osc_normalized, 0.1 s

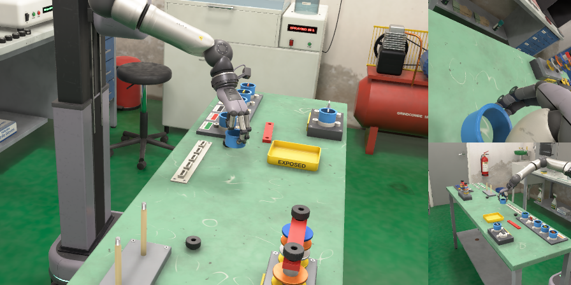R 480 -490 93, 0 0 -100, 57 -82 0, 44, tips 12 11 105, 20 67 105, 5 68 105, -8 34 50. Base. Camera 579 -1645 576, -12 91 -40, 99 16 6

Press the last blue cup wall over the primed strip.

[-0.023, 0.175, 0.002, -0.001, 0.000, 0.131, 0.28, 0.000, 0.000, 0.000, 0.000, 0.000, 0.000, 0.000, 0.000, 0.000, 0.000, 0.003, -0.009, 0.000, 0.000, 0.000]
